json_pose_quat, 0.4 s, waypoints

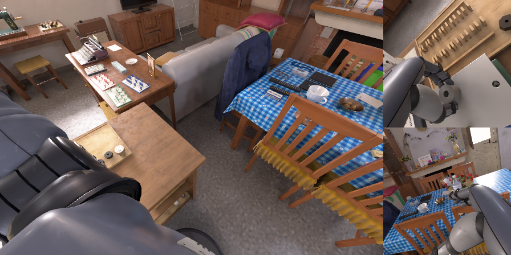R 407 -451 529, 61 63 -48, 78 -59 22, 96, tips 15 -12 123, 21 106 124, 4 106 125, -13 107 122, -28 104 102. L -59 553 145, -10 -15 -98, -20 -97 17, 25, tips 15 -28 124, 23 -68 125, 6 -67 125, -10 -43 56, -22 -41 51. Base. Head 35 51. Camera 113 44 747, 52 36 -78, 57 -82 0
{"right": {"position": [0.407, -0.451, 0.529], "rotation": [0.138, -0.744, -0.432, -0.491], "gripper": 0.096, "thumb": [0.015, -0.012, 0.123], "index": [0.021, 0.106, 0.124], "middle": [0.004, 0.106, 0.125], "ring": [-0.013, 0.107, 0.122], "little": [-0.028, 0.104, 0.102]}, "left": {"position": [-0.059, 0.553, 0.145], "rotation": [0.081, 0.990, -0.104, -0.042], "gripper": 0.025, "thumb": [0.015, -0.028, 0.124], "index": [0.023, -0.068, 0.125], "middle": [0.006, -0.067, 0.125], "ring": [-0.010, -0.043, 0.056], "little": [-0.022, -0.041, 0.051]}, "base": [0.000, 0.000, 0.000], "head": [0.605, 0.887]}

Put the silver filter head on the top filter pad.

{"right": {"position": [0.407, -0.452, 0.528]}, "left": {"position": [-0.059, 0.553, 0.127], "rotation": [0.078, 0.991, -0.098, -0.040], "gripper": 0.009, "thumb": [0.017, -0.056, 0.114], "index": [0.022, -0.054, 0.121], "middle": [0.006, -0.054, 0.120], "ring": [-0.010, -0.044, 0.055], "little": [-0.021, -0.041, 0.051]}, "base": [0.000, 0.000, -0.001]}
